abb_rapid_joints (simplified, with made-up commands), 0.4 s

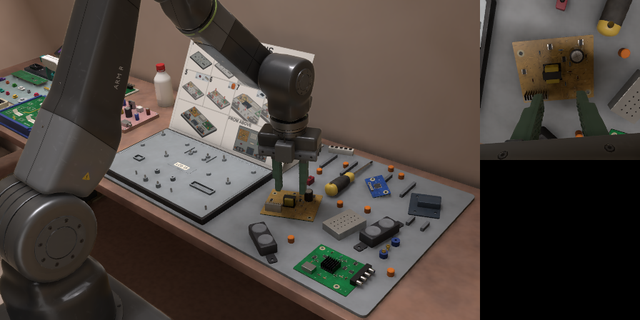R joints -1 42 93 0 45 -23, 530 -59 772, 0 0 -100, 39 -92 0, 37. Torso joints 351. Base. Camera -167 -620 1355, 61 61 -50, 68 -73 -7
MoveAbsJ [-0.7,41.6,93.3,0.3,45.0,-22.7], v10, fine, tool0;
g_MoveTo 37.0;
Set_torso [350.5];
Set_base [0.0,0.0,0.0];

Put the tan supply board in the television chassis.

MoveAbsJ [-1.1,42.0,92.9,0.3,45.0,-22.3], v10, fine, tool0;
Set_base [0.0,0.1,0.0];
